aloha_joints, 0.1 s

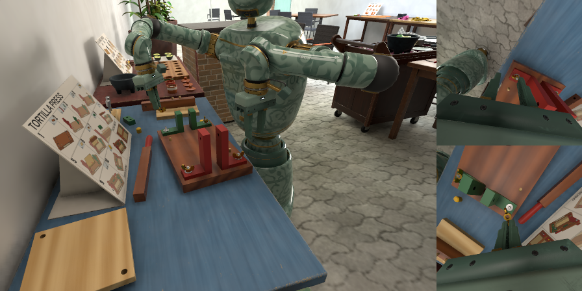R joints 127 24 -109 88 -89 92 -86, 544 -84 144, -8 14 -99, 90 44 -1, 3. L joints 118 68 -91 122 141 -120 -1, 443 304 143, 0 0 -100, 99 -11 0, 36. Torso joints 202. Base. Camera 946 728 483, -56 -65 -51, -75 66 -3
[2.051, 1.180, -1.581, 2.121, 2.459, -2.092, -0.012, 0.33, 2.210, 0.425, -1.898, 1.539, -1.552, 1.608, -1.500, 0.02, 0.202, 0.000, 0.000, 0.000]

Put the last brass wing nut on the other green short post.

[2.051, 1.180, -1.581, 2.122, 2.459, -2.091, -0.012, 0.33, 2.137, 0.412, -1.903, 1.561, -1.584, 1.523, -1.450, 0.00, 0.202, 0.000, 0.000, 0.000]
